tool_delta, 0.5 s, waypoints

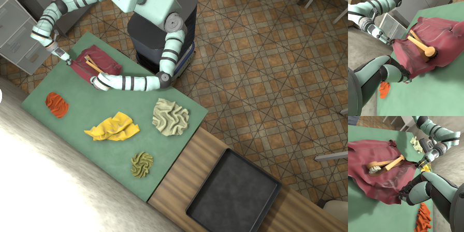R -600 1167 603, -9 99 -12, 82 0 -57, 0, tips 13 31 104, 18 40 105, 4 35 104. L -428 1184 468, -8 99 -12, 82 0 -57, 0, tips 10 -38 105, 18 -40 105, 2 -42 107. Base. Camera 1245, -1 97 25, 100 1 0

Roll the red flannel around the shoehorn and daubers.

R539500477500488500500t504530483i496477486m500493495 L532500481500488500501t508463479i497522487m503516490
